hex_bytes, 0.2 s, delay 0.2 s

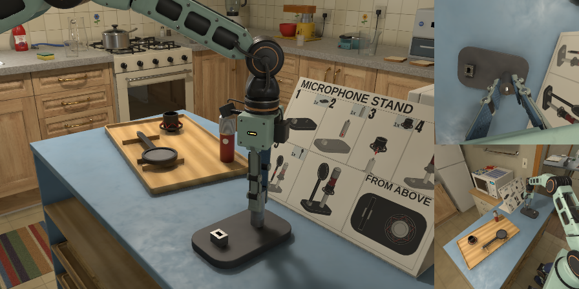R 82 406 726, 0 100 0, 42 0 91, 27. Base. Camera 490, 0 37 93, 100 0 0

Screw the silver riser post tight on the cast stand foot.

7FD7FE80480981BDAEFFE800800800
